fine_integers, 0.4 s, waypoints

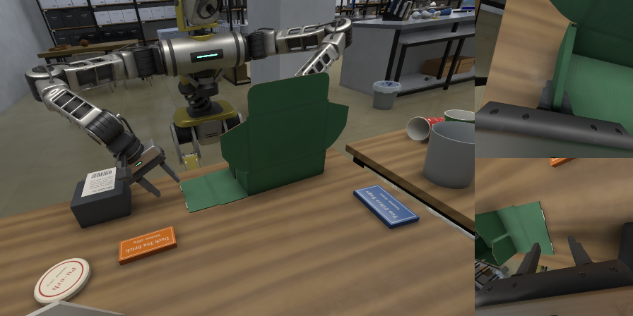R 455 -239 51, -1 44 -90, 1 -90 -44, 54. L 456 201 22, 42 1 -91, 1 -100 -1, 9. Base. Camera 1047 -220 448, -82 26 -51, 35 94 -8
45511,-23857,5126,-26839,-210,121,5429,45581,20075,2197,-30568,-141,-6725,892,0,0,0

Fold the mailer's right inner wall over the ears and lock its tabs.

45551,-22637,2234,-26862,-207,145,474,45609,20259,2323,-31082,-467,-6912,0,24,0,1
